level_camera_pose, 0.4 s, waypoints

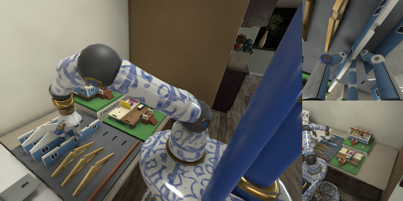R -335 512 476, 1 100 0, -88 1 48, 12, tips 0 -15 147, 13 7 147, -10 6 147. Base. Camera 558, 3 51 86, 100 -7 0
R416628369501600500412501548012t500500500i500500500m500500500 B500500500

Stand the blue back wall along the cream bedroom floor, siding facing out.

R416628369501600500412501548000t500517491i481489487m520488486
